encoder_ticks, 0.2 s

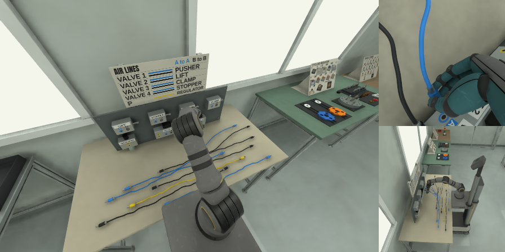R joints -10 49 -34 88 -124 -48 30, 559 -106 88, 35 -44 -83, 0 88 -47, 9, tips 12 30 104, 19 51 105, 5 51 105. Torso joints 586. Base. Camera 14 127 760, 64 -28 -72, -40 -92 0
1930,2603,1658,3047,635,1501,2386,9,12,30,104,19,51,105,5,51,105,586,0,0,2048

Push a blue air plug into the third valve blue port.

1950,2607,1678,3045,661,1524,2336,0,14,48,97,18,41,101,4,43,101,586,0,0,2048
